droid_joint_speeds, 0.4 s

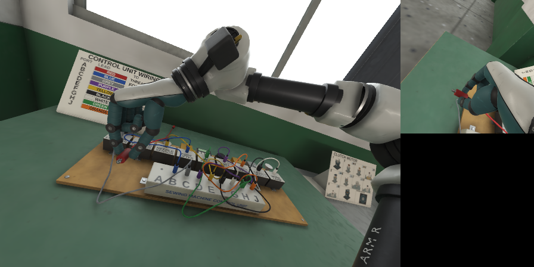R joints 33 139 113 -9 52 146, 453 -175 215, -11 18 -98, 77 64 3, 2, tips 17 34 125, 17 57 126, 7 45 64, -10 43 57, -21 41 52. Torso joints 54. Base. Head -52 10. Camera 267 -77 372, 48 -78 -41, -72 -61 33

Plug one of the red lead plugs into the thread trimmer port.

[-0.04, -0.07, 0.21, -0.25, -0.28, 0.15, 1.00, 0.000, 0.000, 0.000, 0.000, 0.000, 0.000, 0.000, 0.000, 0.000, 0.000, 0.000, 0.000, 0.000, 0.000, 0.000, 0.000, 0.000, 0.000, 0.000, 0.00, 0.00]
